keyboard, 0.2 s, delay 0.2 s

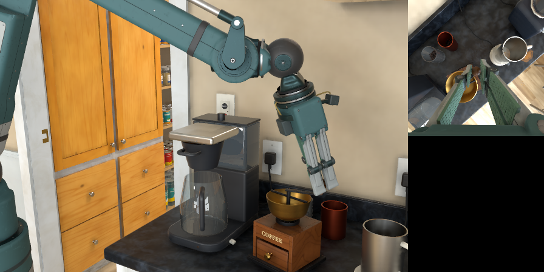R 269 346 961, 33 94 9, 26 0 -97, 24. Camera 577, 0 24 97, 100 1 0

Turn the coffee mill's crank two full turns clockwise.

> a23 r1 s15 x5
